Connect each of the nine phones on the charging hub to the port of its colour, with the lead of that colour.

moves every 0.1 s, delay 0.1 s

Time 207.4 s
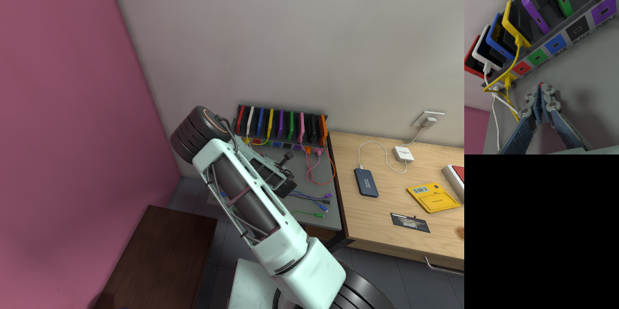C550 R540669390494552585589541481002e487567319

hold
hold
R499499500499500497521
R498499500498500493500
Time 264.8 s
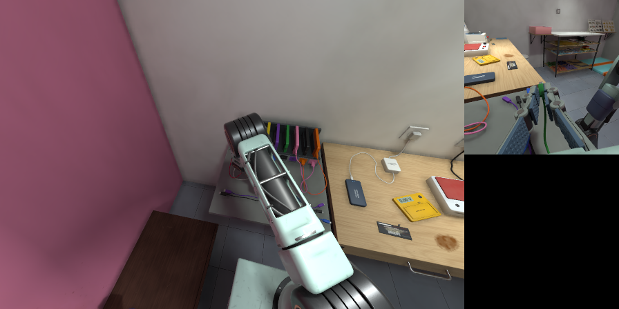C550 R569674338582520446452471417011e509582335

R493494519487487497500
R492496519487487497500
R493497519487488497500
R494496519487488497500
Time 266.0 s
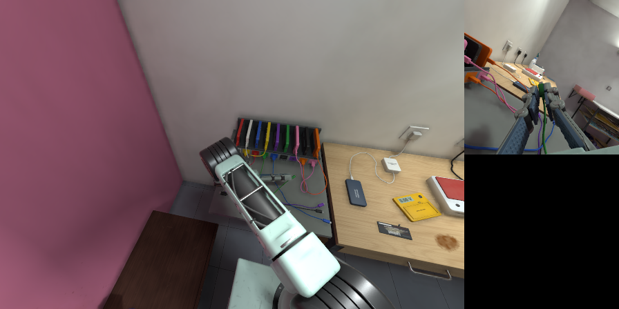C550 R560668364599488498490427433011e495596328

R498498520487487497500
R499499520487488497500
R500500521487487497500
R501501521487487497500
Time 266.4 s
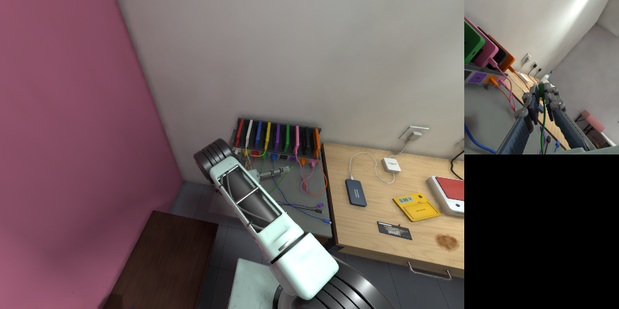C550 R560667374596485522499413450011e491595326

R502501520487488497500
R503502520487488497500
R503503520487487497500
R504503520487487497500
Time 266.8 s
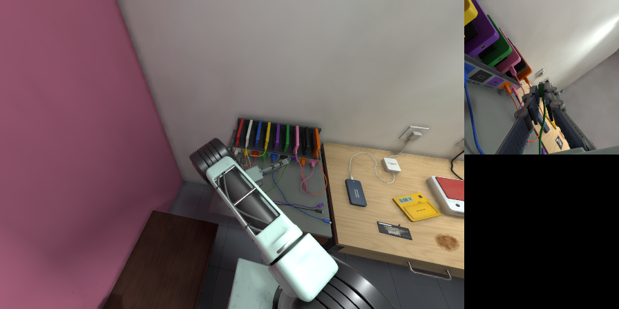C550 R560668382590487541502406466011e490594325

R504505520487488498500
R504507520486488498500
R505510517487488497500
R505514514489489497500
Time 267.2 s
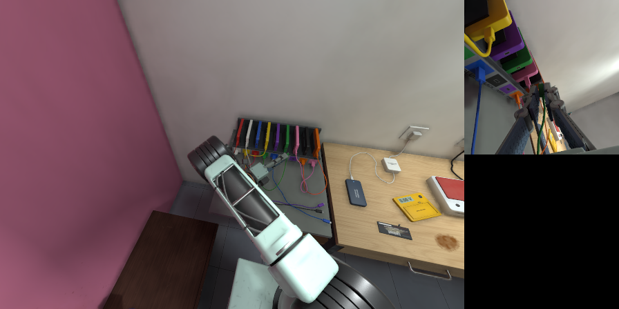C550 R562671391579495561502401489011e489592325

R504516513492492498500
R504514514495496499500
R503509512498498500500
R501504506
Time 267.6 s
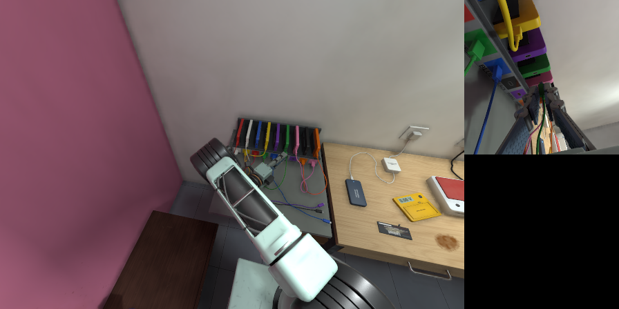C550 R565677397573499569499400500011e491596326

hold
hold
hold
R501500505499500500500
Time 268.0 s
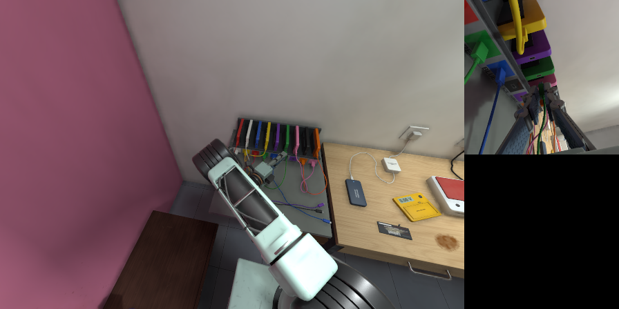C550 R565677398572500569500400500011e491596326

R502500510498499500500
R502500510
R501500507
R501500504
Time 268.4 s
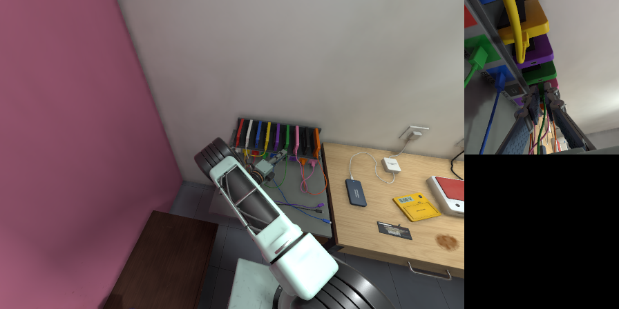C550 R565677402572501570500400502011e492595327

R501500503
R501500503
R501500504
R501500506
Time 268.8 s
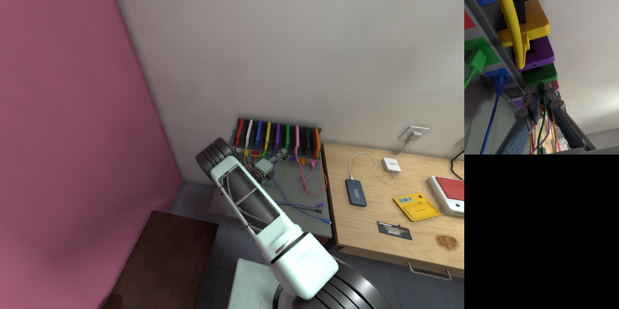C550 R566677403572501570500400502011e493596327

R500500507
R500500507500499500500
R500500508500498500500
hold
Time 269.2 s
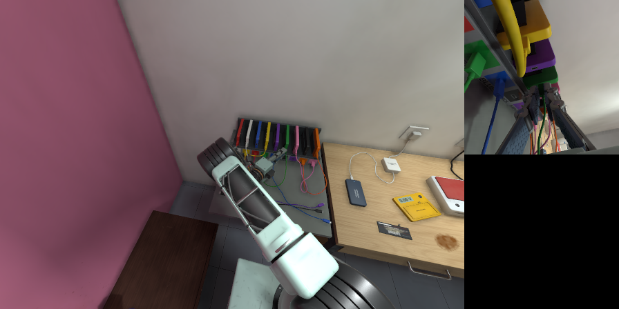C550 R566677405572501570500400502011e494596328

hold
R500500505500499500510
R500500503500499500508
R500500502
R500500496500500500500
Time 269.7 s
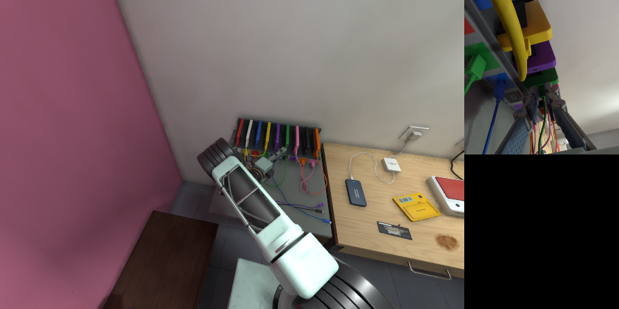C550 R566677405572501570499400502020e494596327

R495500490
R490500483
R487499474502501501500e489493493
R487499467504503502500e491494494
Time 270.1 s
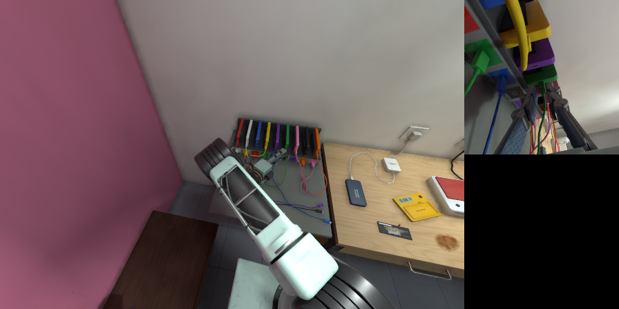C550 R563677400572501570499400501019e491594326

R489497469507507504500e490495495
R491493474511511506500e493496495
R492490478513512507500e497493498
R494486481513512507500
